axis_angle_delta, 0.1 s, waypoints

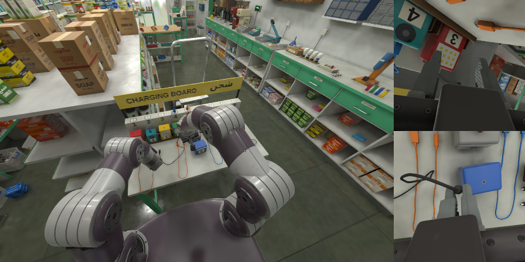R 492 -124 155, 31 -14 -94, 15 -97 20, 11. L 554 167 81, 79 36 -50, -53 81 -24, 50. Base. Camera 18 -23 775, 64 -19 -74, -29 -96 0

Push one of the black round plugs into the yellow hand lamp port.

right position: 0.1 0.7 0.0; rotation: 0.60 -0.17 -0.78 16.0; gripper: 0.0
left position: 1.1 -6.6 -2.1; rotation: 0.39 0.08 -0.92 24.0
base: 0.0 0.0 0.0
